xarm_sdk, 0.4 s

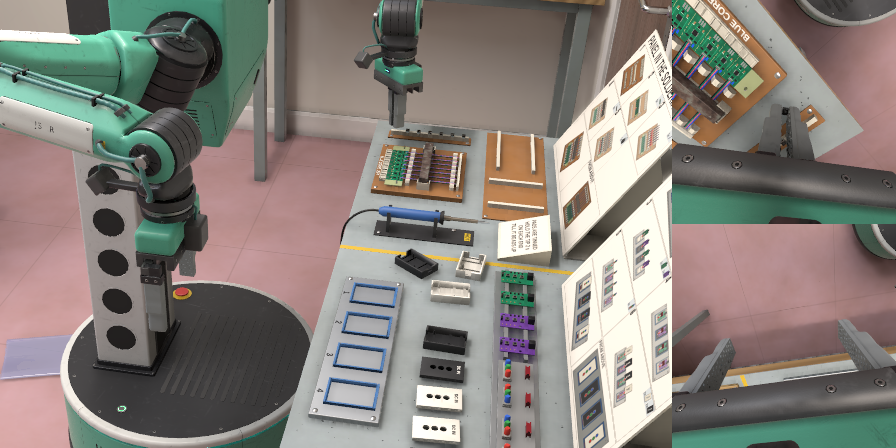R 208 -661 927, 0 0 -100, 0 100 0, 110. L 416 121 834, 4 -5 -100, -60 80 -7, 7. Base. Camera 543 -1580 1621, -12 85 -52, 99 16 3
right.set_servo_cartesian([207.9, -661.3, 927.4, 179.9, -0.2, -180.0])
right.set_gripper_position(850)
left.set_servo_cartesian([416.1, 121.2, 834.4, -176.2, 0.0, -143.1])
left.set_gripper_position(53)
base.move(0.0, 0.0, 0.0)

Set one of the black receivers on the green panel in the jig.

right.set_servo_cartesian([207.6, -661.0, 927.8, 180.0, -0.1, -180.0])
left.set_servo_cartesian([412.8, 75.4, 833.3, -179.3, -0.1, -102.8])
left.set_gripper_position(34)
